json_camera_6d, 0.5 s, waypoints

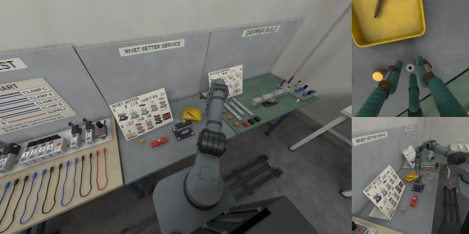R 292 -39 1070, 0 65 76, -41 -69 60, 33. Camera 823, 0 -66 -75
{"arm": {"position": [0.292, -0.039, 1.070], "rotation": [-0.914, 0.306, -0.267, -0.406, -0.692, 0.597], "gripper": 0.033}}

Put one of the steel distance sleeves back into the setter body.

{"arm": {"position": [0.292, -0.032, 1.078], "rotation": [-0.915, 0.307, -0.261, -0.403, -0.696, 0.594], "gripper": 0.009}}
